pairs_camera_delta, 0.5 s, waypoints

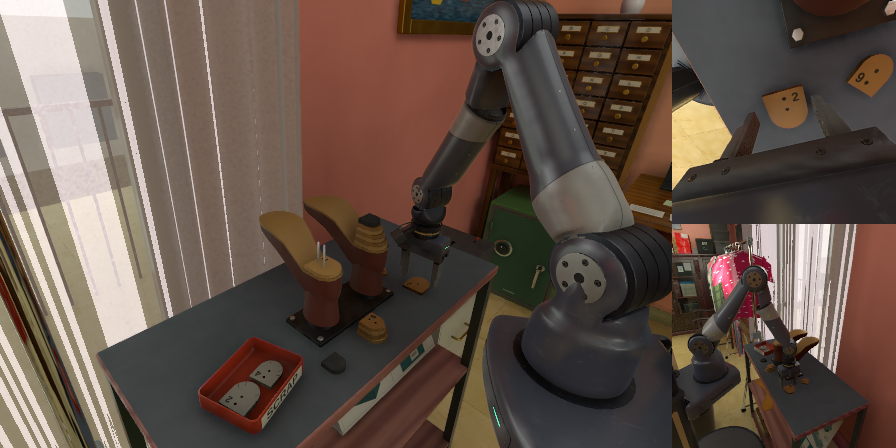R 201 129 941, -3 89 45, -75 -32 58, 70. Camera 570, 3 -89 -45

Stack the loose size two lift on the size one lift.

position x=-4 y=+13 z=+7 rotation rx=+0.1 ry=+0.0 rz=+0.0
